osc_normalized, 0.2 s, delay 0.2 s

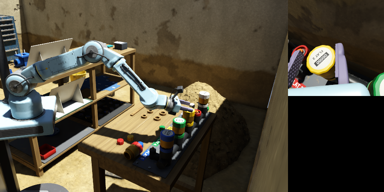R 814 -318 173, 94 -23 -26, -24 -97 1, 60. Base. Camera 341 -1201 674, 25 88 -41, 97 -26 3

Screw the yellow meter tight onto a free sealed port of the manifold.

[0.002, 0.013, -0.096, 0.001, -0.002, -0.005, -0.92, 0.000, 0.000, 0.000]
